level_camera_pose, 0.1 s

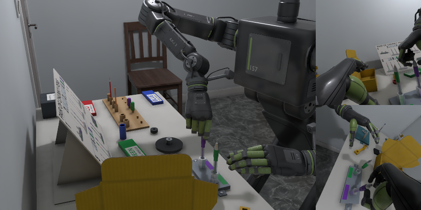R 132 479 859, 0 100 1, 0 1 -100, 9, tips 18 30 106, 18 64 108, 6 44 73, -10 40 65, -22 40 57. L 219 478 697, -72 61 32, 69 66 30, 96, tips 15 12 123, 21 -106 124, 4 -106 125, -13 -107 122, -28 -104 102. Base. Camera 600, 0 40 92, 100 1 0
R533620465500600501500501400009t500500500i500500500m500500500r500500500l500500500 L555620424428561532569566530096t500500500i500500500m500500500r500500500l500500500 B500500500

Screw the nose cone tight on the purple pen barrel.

R533620464500600501522501403008l501500502
